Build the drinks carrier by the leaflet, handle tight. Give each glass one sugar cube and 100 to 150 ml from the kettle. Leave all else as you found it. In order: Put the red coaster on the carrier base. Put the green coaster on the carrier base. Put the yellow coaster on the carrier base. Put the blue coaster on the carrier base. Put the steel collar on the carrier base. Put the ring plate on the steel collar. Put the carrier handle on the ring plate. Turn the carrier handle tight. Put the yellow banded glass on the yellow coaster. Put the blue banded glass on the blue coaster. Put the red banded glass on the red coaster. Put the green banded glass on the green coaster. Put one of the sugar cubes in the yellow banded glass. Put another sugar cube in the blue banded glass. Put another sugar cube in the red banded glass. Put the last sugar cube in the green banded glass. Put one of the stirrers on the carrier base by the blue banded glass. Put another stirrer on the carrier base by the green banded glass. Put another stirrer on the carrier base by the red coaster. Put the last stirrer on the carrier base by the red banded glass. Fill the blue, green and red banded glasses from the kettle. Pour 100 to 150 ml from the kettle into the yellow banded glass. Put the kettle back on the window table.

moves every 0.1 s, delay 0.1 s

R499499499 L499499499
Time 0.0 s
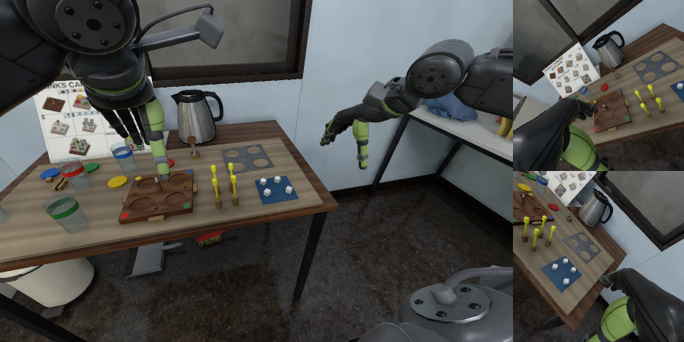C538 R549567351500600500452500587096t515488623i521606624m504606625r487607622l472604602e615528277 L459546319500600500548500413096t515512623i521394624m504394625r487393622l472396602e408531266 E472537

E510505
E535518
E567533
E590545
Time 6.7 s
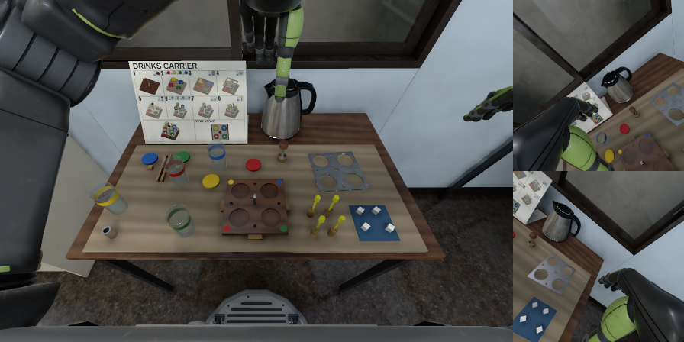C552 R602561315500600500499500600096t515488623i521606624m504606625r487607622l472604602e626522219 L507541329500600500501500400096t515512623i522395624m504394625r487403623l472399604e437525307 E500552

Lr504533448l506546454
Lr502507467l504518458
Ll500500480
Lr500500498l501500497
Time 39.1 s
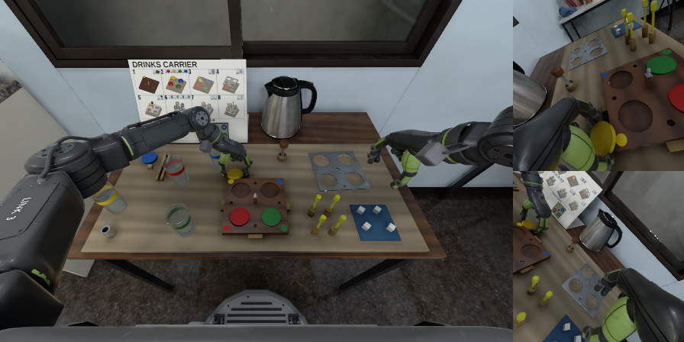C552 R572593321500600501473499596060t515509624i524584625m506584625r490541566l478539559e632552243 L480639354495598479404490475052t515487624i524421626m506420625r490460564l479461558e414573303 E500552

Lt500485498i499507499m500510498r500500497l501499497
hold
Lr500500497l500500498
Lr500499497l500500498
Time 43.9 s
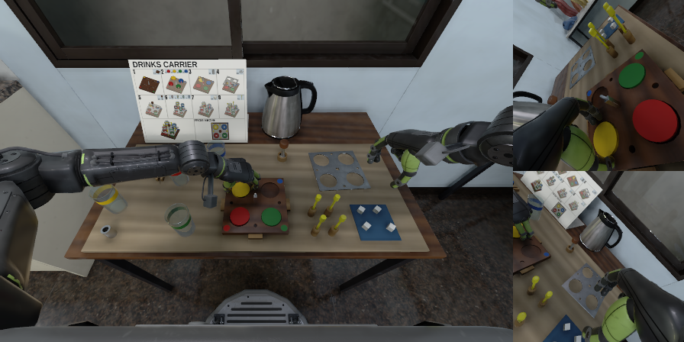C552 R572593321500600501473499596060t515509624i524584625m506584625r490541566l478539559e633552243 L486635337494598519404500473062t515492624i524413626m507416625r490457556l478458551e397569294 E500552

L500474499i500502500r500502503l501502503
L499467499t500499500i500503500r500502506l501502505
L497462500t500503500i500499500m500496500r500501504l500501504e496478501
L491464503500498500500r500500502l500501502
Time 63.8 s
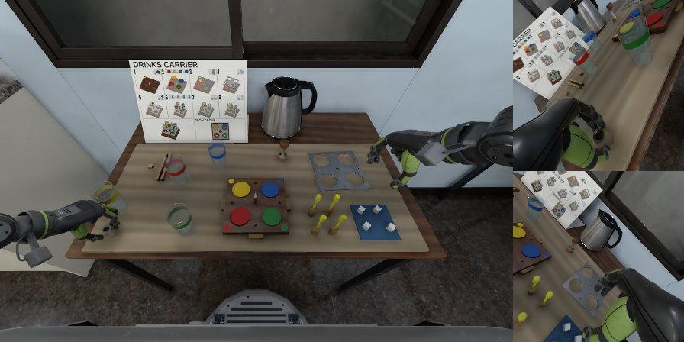C552 R572593321500600501473499596060t515509624i524584625m506584625r490541566l478539559e633552244 L395636302500600500451500413022t515474624i524437626m507436625r491460566l479461560e366551218 E500552

Lt501498499i500503499m500501499l500500499
Lt501493498i499505498m500504498r500500498l500500498
Lt501489497i499506498m499505498r500500497l501500497
Lt501491498i499504499m499504499
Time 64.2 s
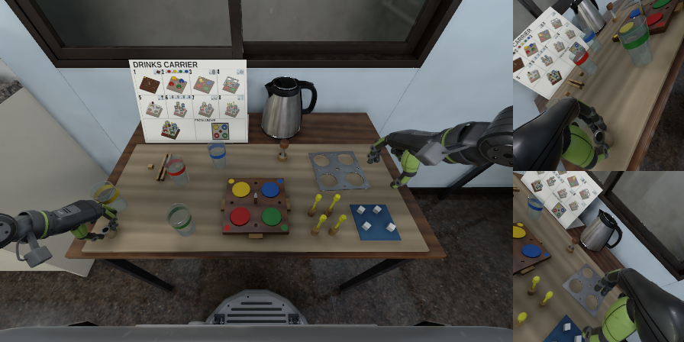C552 R572593321500600501473499596060t515509624i524584625m506584625r490541566l478539559e633552244 L395636302500600500451500413019t515472624i524440625m507438625r491460565l479461559e366551218 E500552

Lr500500497l501499497
Lt500492498i499505499r500500497
Lt500491498m500505498l500500498
Lr499500497l500500498
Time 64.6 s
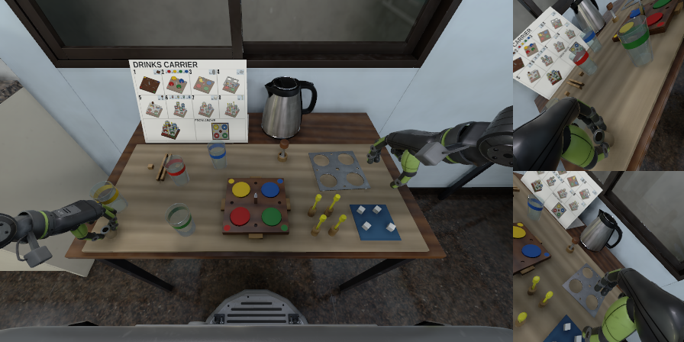C552 R572593321500600501473499596060t515509624i524584625m506584625r490541566l478539559e633552244 L395636302500600500451500413017t515471624i524440625m506438625r491460561l479460556e366551218 E500552

hold
L500497500r500499497l500499498
L500494500
L501489500
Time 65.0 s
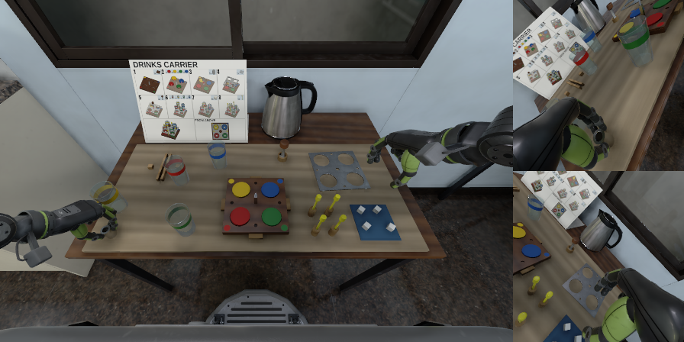C552 R572593321500600501473499596060t515509624i524584625m506584625r490541566l478539559e633552244 L395636302500600500451500413017t515471624i524440626m506438625r490460559l479460553e367551218 E500552

L501483500r499499499l500499498
L501477500
L500471500
L501467500r500499499e503502487
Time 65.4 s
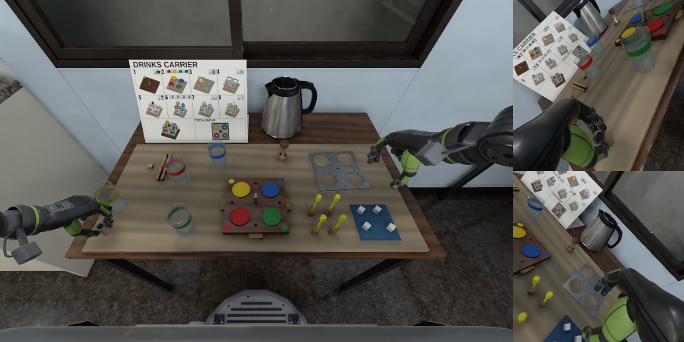C552 R572593321500600501473499596060t515509624i524584625m506584625r490541566l478539559e633552244 L395629302500600500451500413017t515471624i524440626m506438625r490459557l478459551e367551214 E500552

L501466500
L505468501
L511472503500501500500
L521478506500502500500
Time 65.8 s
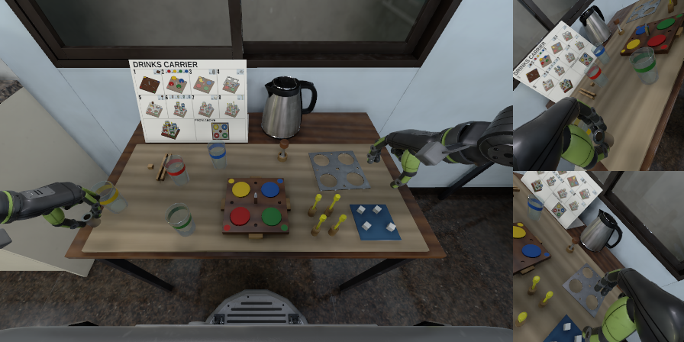C552 R572593321500600501473499596060t515509624i524584625m506584625r490541566l478539559e633552244 L396615302500600500451500413017t515471624i524440626m506438625r490458556l478459551e369551210 E500552

L530484508499502500500
L539490510499503500500
L546495512500503500500
L550498513500504500500
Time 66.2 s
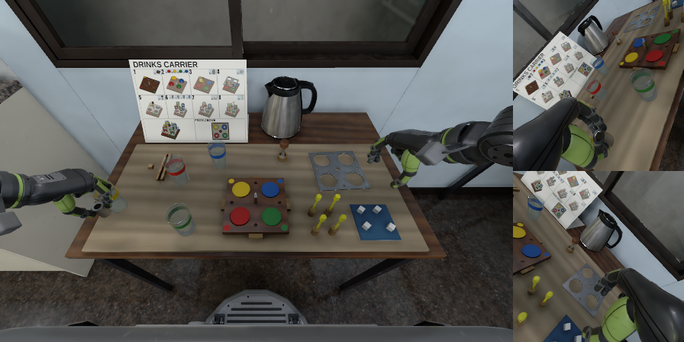C552 R572593321500600501473499596060t515509624i524584625m506584625r490541566l478539559e633552244 L408607305500600500448500415017t515471624i524440626m506438625r490458556l478459551e367551216 E500552

L551499513500504500500
L552499512500504499500
L551498512500503499500
L551498512500503500500e507503557
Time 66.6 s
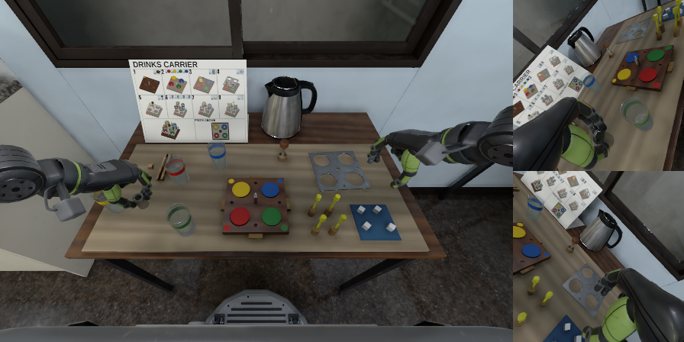C552 R572593321500600501473499596060t515509624i524584625m506584625r490541566l478539559e633552244 L431607311500600500443500418017t515471624i524440626m506438625r490458556l478459551e365552236 E500552

L551498511501504500500e514502559
L551498511501504500500e518500558
L551498510500504500500
L552497510500503499500t499491498r500499500
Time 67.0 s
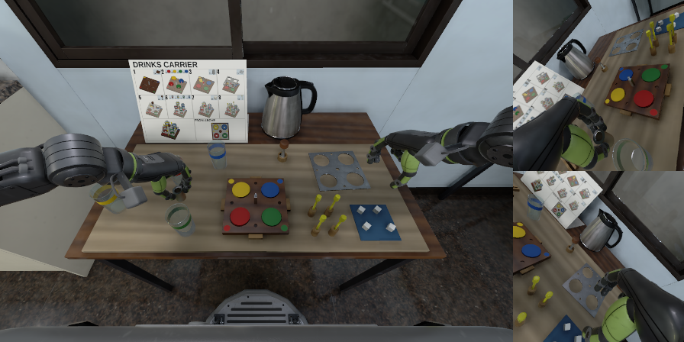C552 R572593321500600501473499596060t515509624i524584625m506584625r490541566l478539559e633552243 L453607316500600500439500421017t515471624i524440626m506438625r490458556l478459551e370553261 E500552

L551498510500503499500
L551498510500504500500
L551498510501504500500
L547500508501503500500e539502537
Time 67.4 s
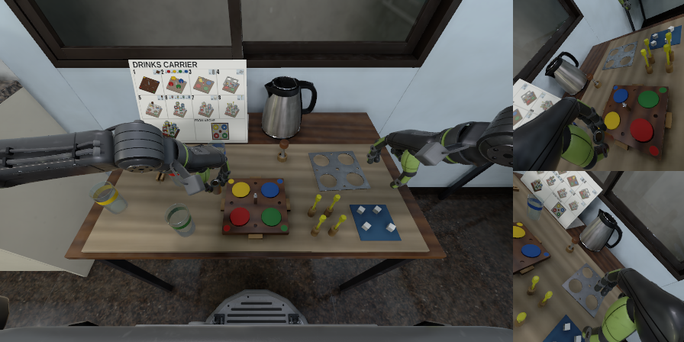C552 R572593321500600501473499596060t515509624i524584625m506584625r490541566l478539559e633552243 L476606321500600499434499425017t513472624i524440625m506438625r490457556l478458551e385555285 E500552

L540504507501503499500t501489497i499505498e535501528
L532508505500503499500t501488497i499506498m500506498
L522512503t502486497i499507498m500507498
L512515502t501489497i499505498m500506498
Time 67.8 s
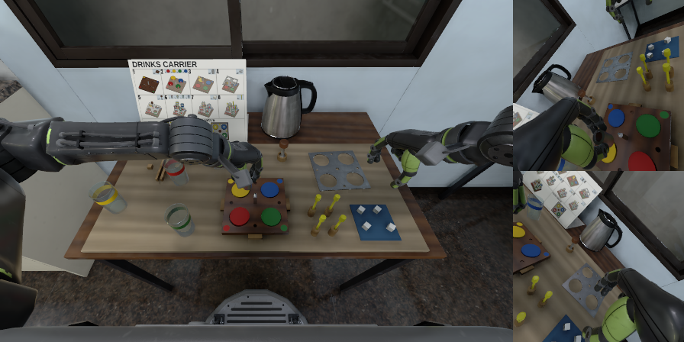C552 R572593321500600501473499596060t515509624i524584625m506584625r490541566l478539559e632552243 L495608324500600500431500428017t513471624i524440625m506438625r490457556l478458551e400556299 E500552

L504515501501500500500t501491498i499505499m500505498
L500512499
L499508499
L499504499
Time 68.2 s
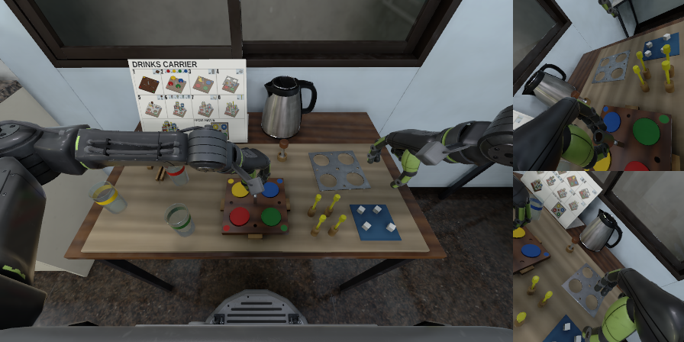C552 R572593321500600501473499596060t515509624i524584625m506584625r490541566l478539559e632552243 L498615325500600500430500428017t514471624i524440626m506438625r490457556l478458551e404560300 E500552

L499501499
hold
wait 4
L498499498
hold
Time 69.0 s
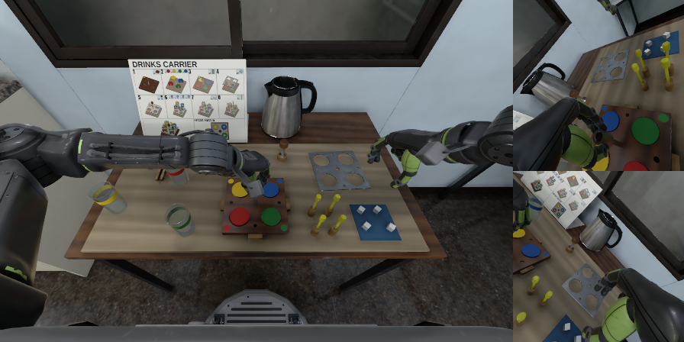C552 R572593321500600501473499596060t515509624i524584625m506584625r490541566l478539559e632552243 L498616325500600500430500428017t514471624i524440626m506439625r490457556l478458551e404561300 E500552

hold
hold
L499500499500500499500
L500502500500500498500
L500505500500500497500
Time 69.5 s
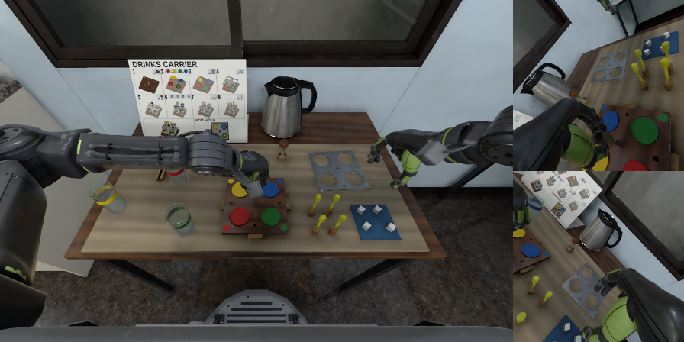C552 R572593321500600501473499596060t515509624i524584625m506584625r490541566l478539559e632552243 L498616325500600500430500428017t514471624i524440626m506439625r490457556l478458551e403561300 E500552

L499508500
L499509499
L499510499t502491498i499505498
L500512499
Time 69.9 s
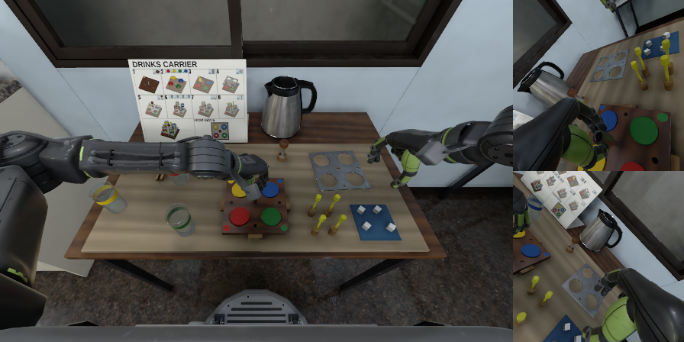C552 R572593321500600501473499596060t515509624i524584625m506584625r490541566l478539559e632552243 L498620325503600500430502428017t514471624i524440626m506439625r490457556l478458551e403564299 E500552

L500514499
L499516499
L499517499
L499514500
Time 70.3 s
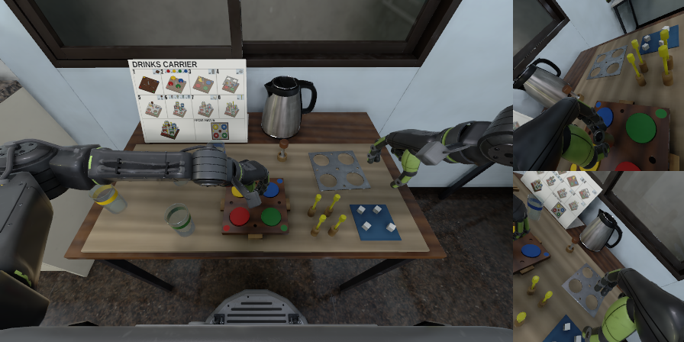C552 R572593321500600501473499596060t515509624i524584625m506584625r490541566l478539559e632552243 L498626325503600500430502428017t515472624i524440625m506439625r490457556l478458551e403568298 E500552

L499509499
L499504499
hold
hold
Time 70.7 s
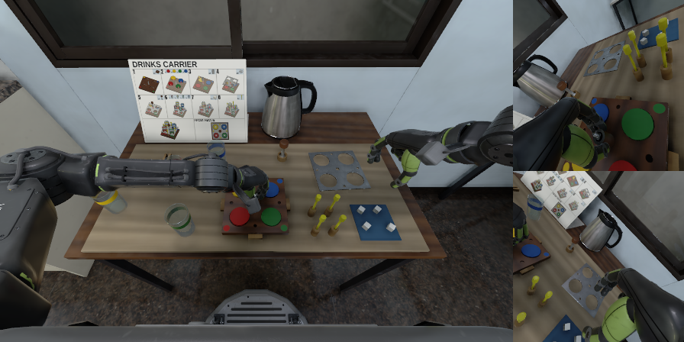C552 R572593321500600501473499596060t515509624i524584625m506584625r490541566l478539559e632552243 L498631325503600500430502428017t515472624i524440625m506439625r490457556l478458551e404572298 E500552

L499499499t501493498i499504499m500503499
Lt500498500i500501500m500501500
Lt500501500i500499500m500499500
Lt500503500i500497500m500497500
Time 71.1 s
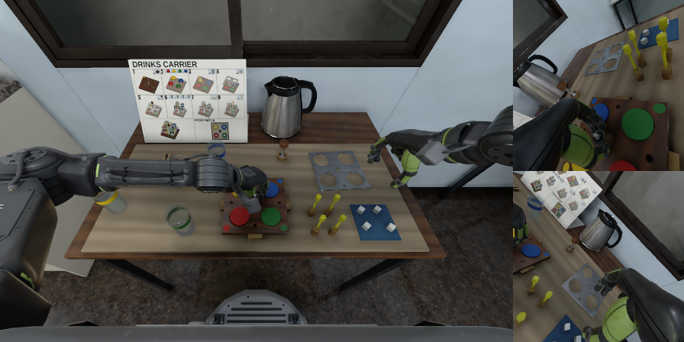C552 R572593321500600501473499596060t515509624i524584625m506584625r490541566l478539559e632552243 L498631325503600500430502428018t515472624i524440626m506438626r490457556l478458551e404572298 E500552

Lt500505500i500495500m500495500
Lt500507500i500489500m500491500r500501502l500500503
Lt500502500i500492500m500494500r500502506l500501503
Lr500501504l501502506
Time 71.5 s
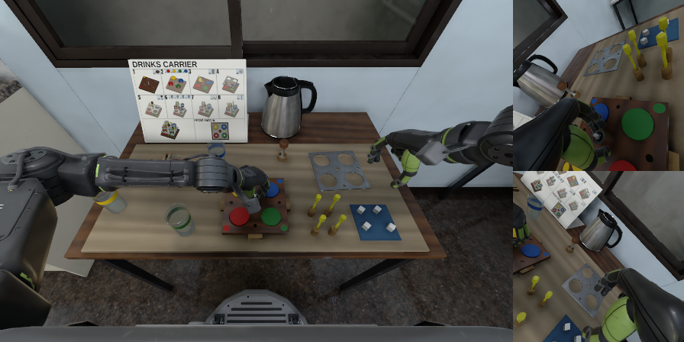C552 R572593321500600501473499596060t515509624i524584625m506584625r490541566l478539559e632552243 L498631325503600500430502428032t514478624i524432626m506431625r490458557l478459552e404572298 E500552

L499498499l500501504
L499492499r500500502e500492502
L499482499i500501500l500500502
L499469499r500500502
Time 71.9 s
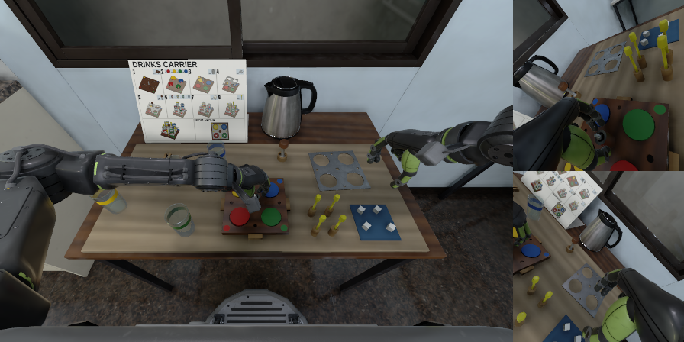C552 R572593321500600501473499596060t515509624i524584625m506584625r490541566l478539559e632552243 L498629325503600500430502428033t515477624i524429626m506430625r490459562l478460557e403570298 E500552

L499459499r500500502
L500454499r500500502l501500501
L500455499r500500502e498473503
L499466499e499476502
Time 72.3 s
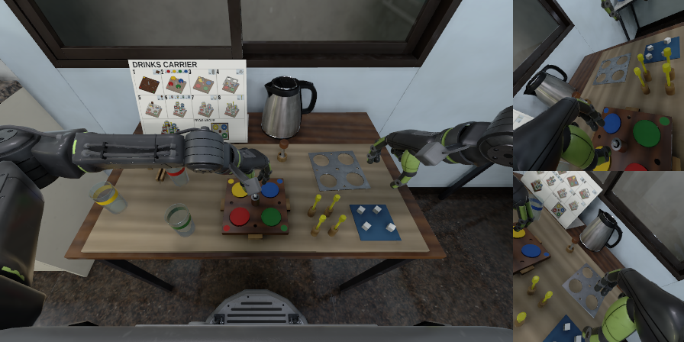C552 R572593321500600501473499596060t515509624i524584625m506584625r490541566l478539559e632552243 L498612325503600500430502428032t515477624i524430626m506430625r490459564l479460559e403561299 E500552

L499478499r500501501l500501501
L499489499r500501501
hold
hold
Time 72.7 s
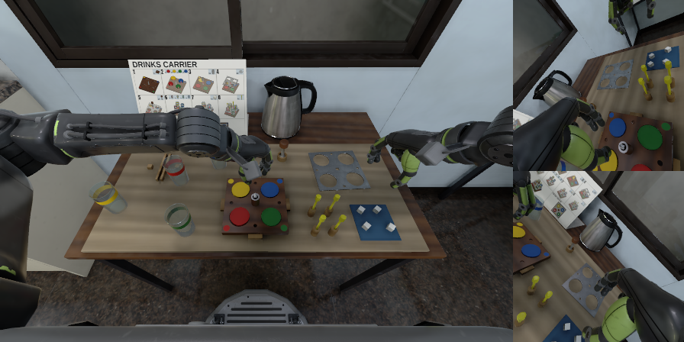C552 R572593321500600501473499596060t515509624i524584625m506584625r490541566l478539559e632552243 L498603325503600500430502428032t515477624i524430626m506430625r490460566l479461560e402554300 E500552

hold
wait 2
B501496500
B505486500
B510472500
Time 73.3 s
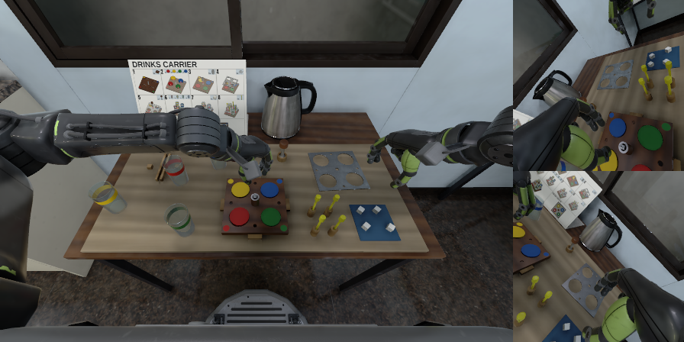C552 R572593321500600501473499596060t515509624i524584625m506584625r490541566l478539559e633552243 L498603326503600500430502428032t515477624i524430626m506430625r490460566l479461560e403554300 E500552

B513461499
B515455499
B515455499
B513461500
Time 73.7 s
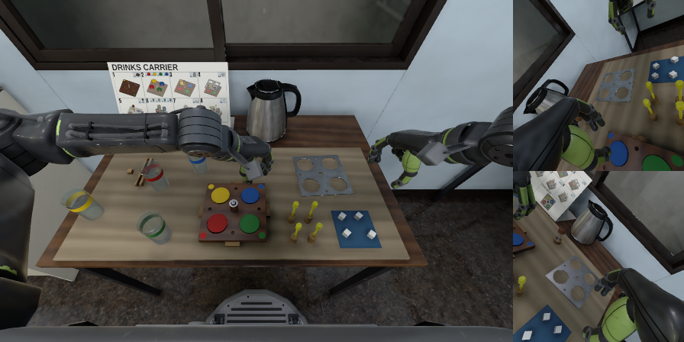C552 R572593321500600501473499596060t515509624i524584625m506584625r490541566l478539559e630552242 L498604325503600500430502428032t515477624i524430626m506430625r490460566l479461560e400554299 E500552

L496498498500500499500 B509473500
B505488500
hold
hold
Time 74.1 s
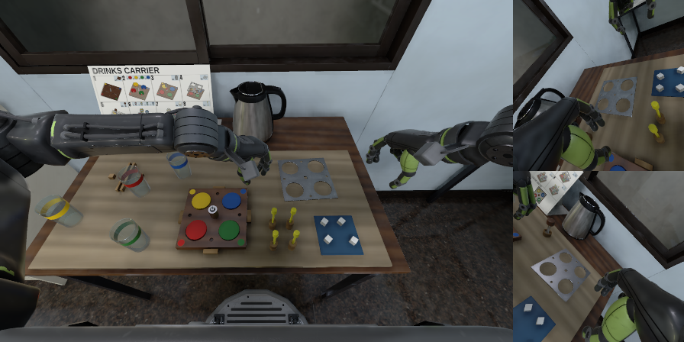C552 R570593321500600501473499596060t515509624i524584625m506584625r490541566l478539559e630552243 L497603325503600500430502428032t515477624i524430626m506430625r490460566l479461560e399554299 E500552

hold
hold
hold
hold
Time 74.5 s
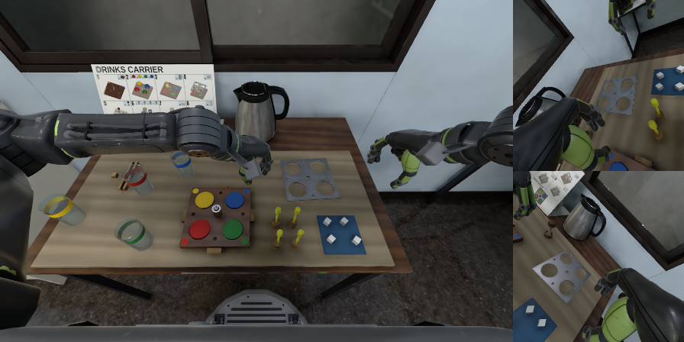C552 R572593321500600501473499596060t515509624i524584625m506584625r490541566l478539559e633552243 L499603325503600500430502428032t515477624i524430626m506430625r490460566l479461560e403554300 E500552

L498499499
hold
hold
hold
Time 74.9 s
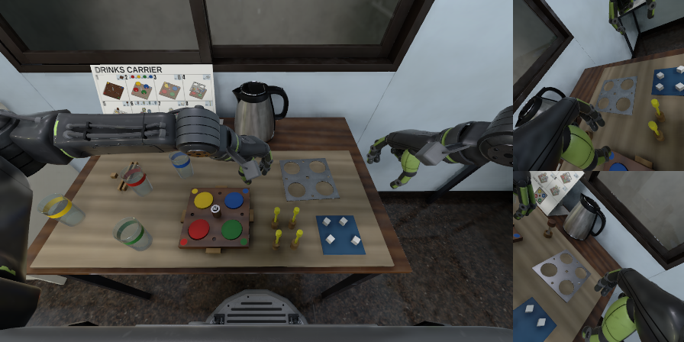C552 R572593321500600501473499596060t515509624i524584625m506584625r490541566l478539559e633552243 L498603325503600500430502428032t515477624i524430626m506430625r490460566l479461560e402554300 E500552

Lt500502501i499496501m500502499
Lt500512502i498485502m499514489
Lt500524501i496474501m499524472
Lt500530498i495472497m500521462
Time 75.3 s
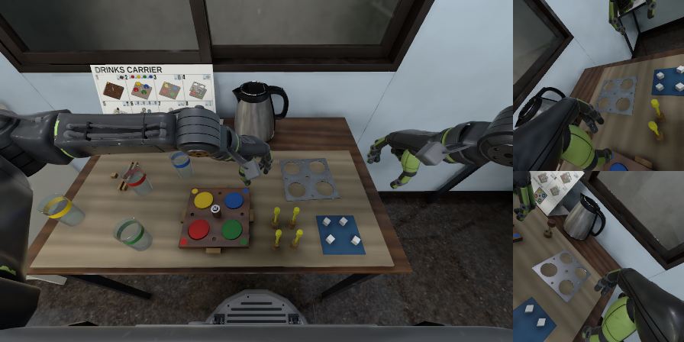C552 R572593321500600501473499596060t515509624i524584625m506584625r490541566l478539559e632552243 L498603325503600500430502428039t514484626i522420628m505439618r490460566l479461560e402554300 E500552

Lt501524497i494480496m501512466
Li495491497
Li497494498m501502492
Lm500500494
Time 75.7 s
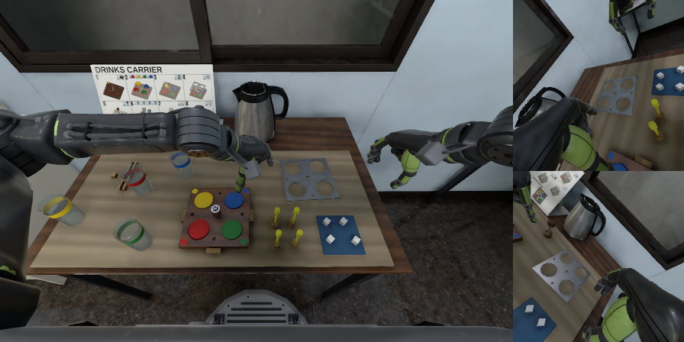C552 R572593321500600501473499596060t515509624i524584625m506584625r490541566l478539559e632552243 L498603325503600500430502428070t515512623i516396624m506457579r490460566l479461560e402554300 E500552

hold
hold
hold
Rt500497501i498504501m500494498
Rt500490501i496511501m499478488
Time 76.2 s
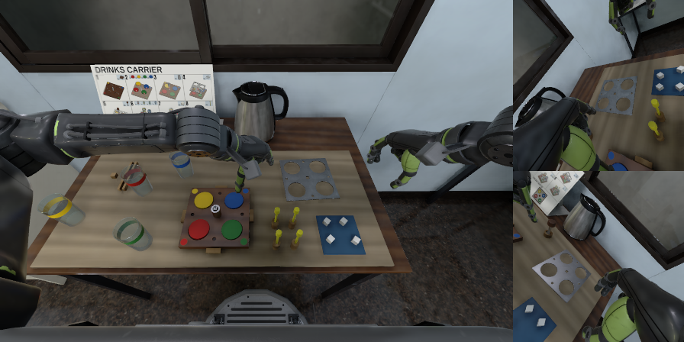C552 R572593321500600501473499596060t515509624i524584625m506584625r490541566l478539559e632552243 L498603325503600500430502428071t515512623i515395624m506456574r490460566l479461560e402554300 E500552

Rt500484500i494517499m499463467
Rt501483498i494516497m500468460
Rt500488498i495510498m501484467
Rm501497482
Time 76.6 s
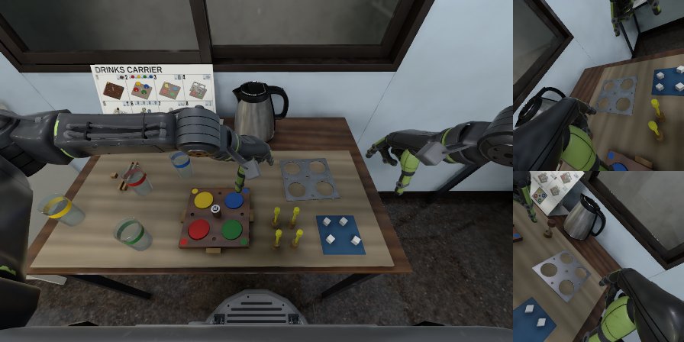C552 R572593321500600501473499596068t515492624i517603624m505545588r490541566l478539559e632552243 L498603325503600500430502428071t515512623i515395624m506456574r490460566l479461560e402554300 E500552

Rm501499491
Rm500500496
hold
hold
hold
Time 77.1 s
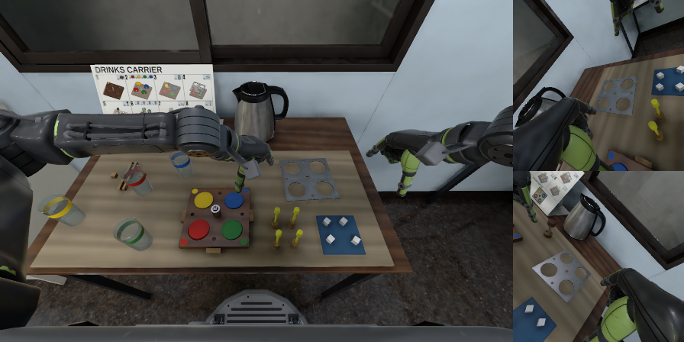C552 R572593321500600501473499596071t515488623i515604624m506544574r490541566l478539559e632552243 L498603325503600500430502428071t515512623i515395624m506456574r490460566l479461560e402554300 E500552

R497501501500498500500t500501500 L502501500500501500500t500497501i500502501
R495504505500495500500t501511502i500495501 L506504501500503500500t500489502i500505502
R492509510500490500500t501516500i500488501 L512508504500506500500t500484500i500512501
R489514515500486500500t500516497i500488500 L518512506501509500500t500486498i500512501
R485518520500482500500t500512491 L525516507501512500500t500490493i500510497
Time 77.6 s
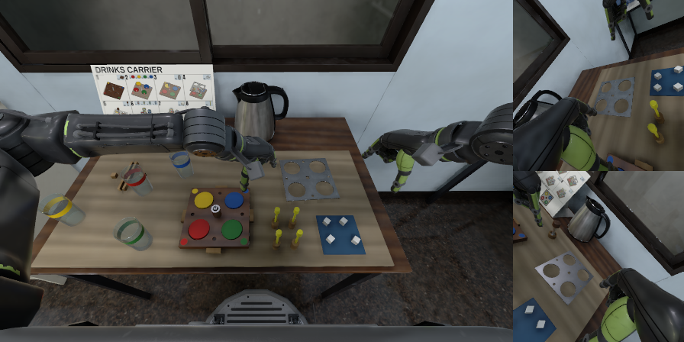C552 R570595324500600500465499594058t515497624i515597626m506544574r490541566l478539559e632553246 L501606327503600499427502432058t516502625i515402626m506456574r490460566l479461560e405555302 E500552

R482522524500478500500t500513484i499491488 L530519509500514500500t500489486i500510489
R480524526501475500500t500508488i500488482 L532521510500515501500t500490485i500512482
R479525527501474500500t500505491i501491484 L534523510501515500500t500495491i501509485
R479525528501474500500t500503497i500502502m500500499r500499499 L535523511501516500500t500497495i501502492
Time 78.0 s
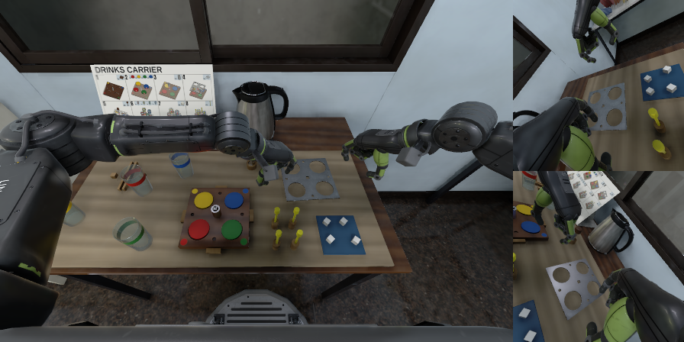C552 R563605334499600500437500578033t516515610i515581615m506544574r490541566l478539559e628559259 L514614331501600499415501448034t516486611i515419615m506456574r490460566l479461560e417560306 E500552

R479526528501474500500t501506498i500500505m500500498r500500498l501500498 L534523511501516500500t500498499i500499501e540511508
R479526528501474499500t500501500i501498497m500499500r500499500l501500500 L534522511501516500500t500494498i500503500m500500498r500500498l500499498
R479526527500474499500t500502500i501492492m500500499r500500499l501500500 L534523510501516500500t500499500i500503499m501500500r499500500l500500499
R479525527500474500500t500504499i501492493m500500497r500500497l500500498 L531522509501514500500t500501500i500501499r500500501l501500500
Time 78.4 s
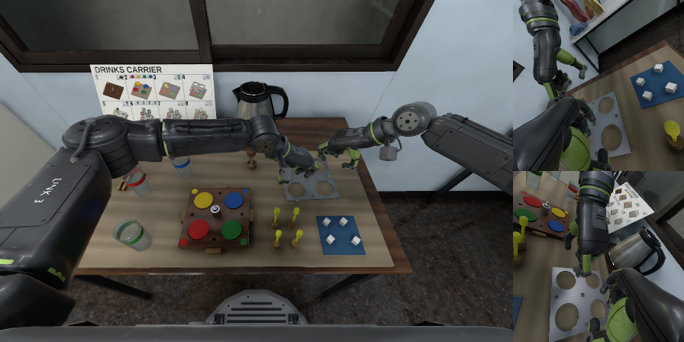C552 R554617347500600500412500547027t516519607i516578613m506544573r490540565l479539558e619567276 L530625336500600499404500470028t516483607i516422609m506456574r490460565l478461559e433565310 E500552

R480525527501475500500t500498500i500502499m500500501r500500501l500500501 L526521507501512499500m500500501
R481525524501477500500 L519518505501510499500
R484524521501480499500r500500502l500500502 L513515504501507500500i500499500
R488520516501484499500 L507510502
